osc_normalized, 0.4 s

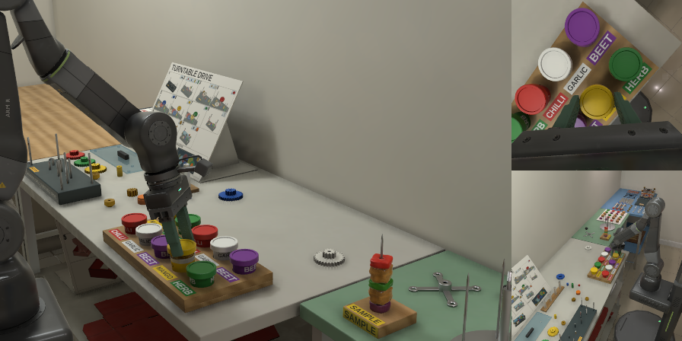R 397 -94 80, 16 -14 -98, -64 -77 0, 56. Base. Camera -24 -1276 629, 42 85 -31, 89 -45 -2

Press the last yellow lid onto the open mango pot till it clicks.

[0.002, -0.004, -0.091, 0.000, 0.000, 0.000, 0.18, 0.000, 0.000, 0.000]
